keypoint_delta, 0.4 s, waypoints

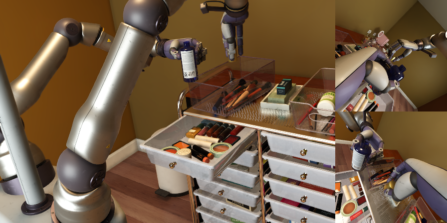R 146 334 1153, -1 100 -1, 5 1 100, 20, tips 17 32 136, 24 67 138, 5 68 138, -13 62 134. L 20 336 1212, 7 9 -99, -100 3 -7, 40, tips 17 -21 137, 25 -78 138, 6 -78 138, -14 -76 134. Camera 550, -6 39 92, 99 14 0

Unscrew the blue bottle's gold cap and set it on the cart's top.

R540578498495501516511501482t502516495i499490497m500493497r500500500 L464500492585500503550500527t505445476i498531489m500521490r499506498
